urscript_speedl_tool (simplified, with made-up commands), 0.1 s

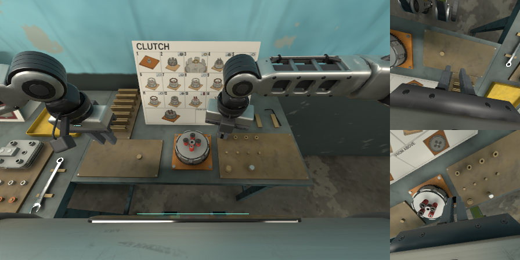R 86 380 229, 0 100 0, 97 0 -23, 8. L -250 356 196, 0 100 0, -100 0 1, 22. Base. Head 0 57. Camera 489, 0 84 54, 100 0 0

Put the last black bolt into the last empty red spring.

right: speedl(in_tool([-0.029, -0.141, -0.032, -0.02, 0.00, -2.15]), a=5)
right: rq_move(254)
left: speedl(in_tool([0.000, 0.000, 0.000, 0.00, 0.00, 0.00]), a=5)
left: rq_move(205)
set_base([0.000, 0.000, 0.00])
set_head([0.00, 0.00])
